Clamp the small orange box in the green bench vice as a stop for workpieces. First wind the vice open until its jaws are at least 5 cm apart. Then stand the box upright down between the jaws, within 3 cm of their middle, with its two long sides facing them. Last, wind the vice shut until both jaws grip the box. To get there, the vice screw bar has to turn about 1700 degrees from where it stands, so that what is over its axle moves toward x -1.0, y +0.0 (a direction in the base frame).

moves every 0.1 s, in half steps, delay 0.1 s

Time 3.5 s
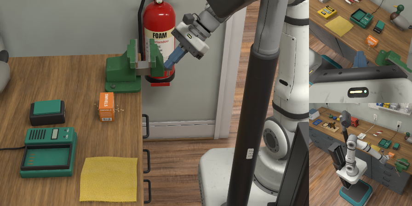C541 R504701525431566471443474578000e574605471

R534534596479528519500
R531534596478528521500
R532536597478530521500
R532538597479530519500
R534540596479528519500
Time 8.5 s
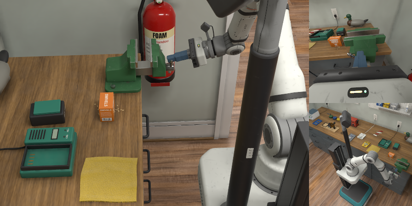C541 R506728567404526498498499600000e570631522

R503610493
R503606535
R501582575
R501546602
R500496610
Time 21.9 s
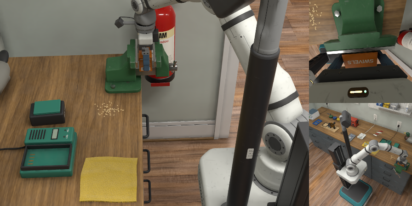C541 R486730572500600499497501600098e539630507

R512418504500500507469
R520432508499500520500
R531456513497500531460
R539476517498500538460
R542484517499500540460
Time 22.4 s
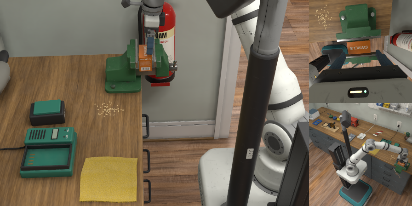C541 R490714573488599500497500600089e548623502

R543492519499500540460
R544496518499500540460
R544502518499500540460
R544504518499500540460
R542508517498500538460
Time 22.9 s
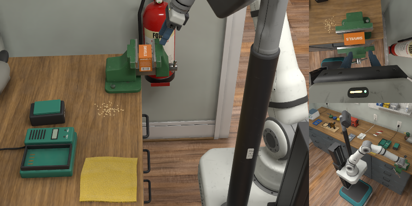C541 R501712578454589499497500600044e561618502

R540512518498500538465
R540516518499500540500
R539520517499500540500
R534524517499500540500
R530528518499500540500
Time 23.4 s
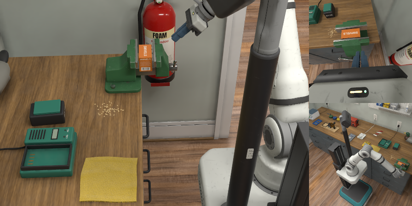C541 R512715583427568498497500600000e571621509

R526532516499500540500
R521536512499500540500
R512540511499500540500
R507546510499500537500
R499556508500500527500
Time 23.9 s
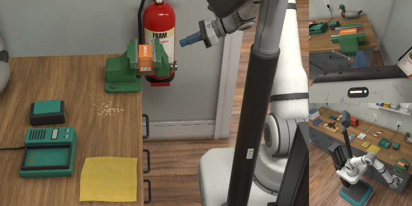C541 R518723586408538497497500600000e577633524

R491564504499500516500
R487556502
R488538501
R494518499
hold
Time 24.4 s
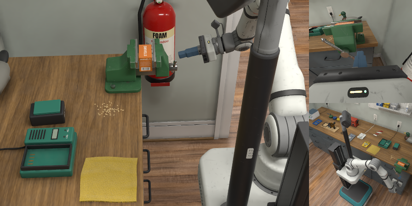C541 R516736588403526497497500600000e577646535

hold
hold
R480510499
R460522499
R455540492
R468552486
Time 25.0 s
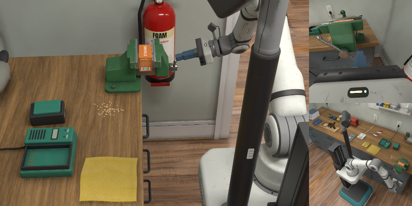C541 R512739588403526497497500600000e574648536

R484556474
R494550460
R499542432
R501532408
R501498394
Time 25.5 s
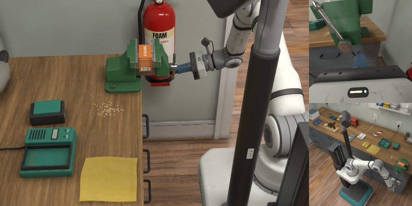C541 R508751580403525498497500600000e571653539

R501462394
R500422417
R498398455
R495392506
R495400548
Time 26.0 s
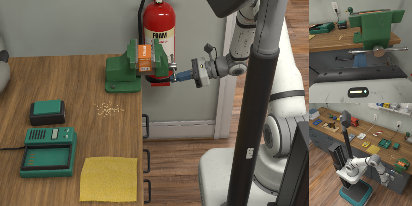C541 R508741561404526498498500600000e570638528

R494430585
R493470608
R494522609
R495558597
R498592560
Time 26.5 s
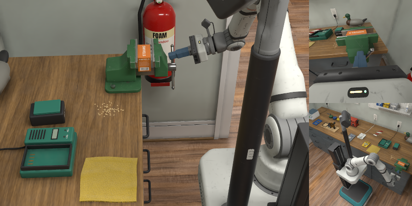C541 R507729579404526496496501600000e571637528

R500608514
R502602464
R504586429
R503542397
R503496386
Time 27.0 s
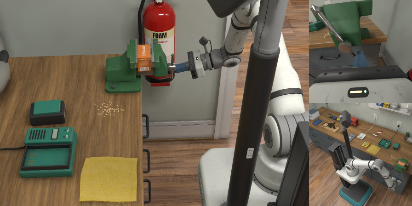C541 R506751580403525497497500600000e569653539

R502452396
R500420417
R497394468
R496392512
R494408558
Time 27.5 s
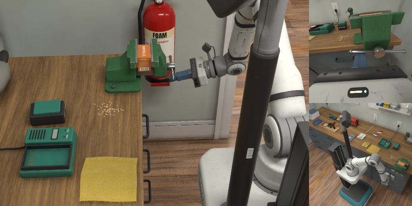C541 R507740561404526498498500600000e569637527

R493434588
R493474598
R496504588
R499518564
R500520539
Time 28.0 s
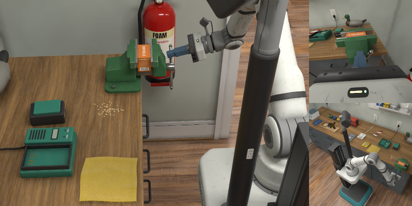C541 R505727579404526496496501600000e571636527

R501512519
R501506512
hold
hold
hold
R517496503
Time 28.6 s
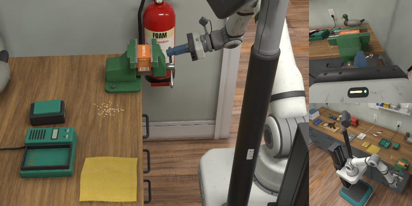C541 R505730583403525496496501600000e570640530

R535488497502502499540
R568478496502502499540
R587468495500502500540
R587462498500500500540
R582460501500500500540
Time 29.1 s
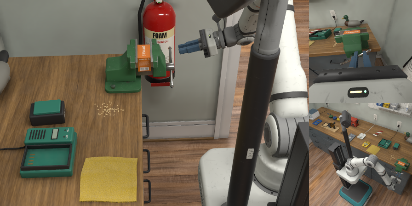C541 R518725582403525497497500600018e577636527

R564466501500500500540
R544474500500500500540
R520486501500498500540
R506494501500500500540
R500500500500500500540
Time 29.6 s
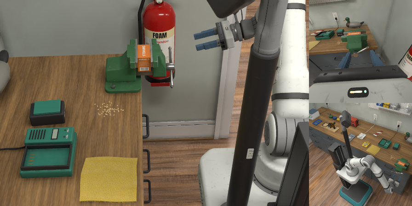C541 R531718582403526497496500600063e585632524

R499500498500500500540
R500500500500500500533
hold
hold
hold
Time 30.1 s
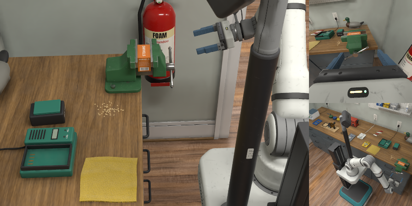C541 R530718582403526497497500600108e585632523

hold
hold
hold
hold
hold
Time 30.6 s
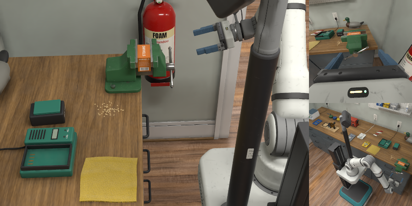C541 R530718582403526497497500600110e585632523

hold
hold
hold
hold
hold
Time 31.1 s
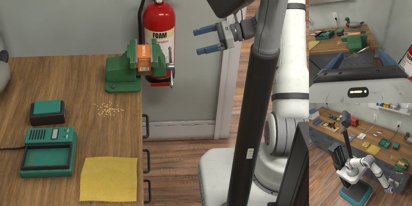C541 R530718582403526497497500600110e585632523

done
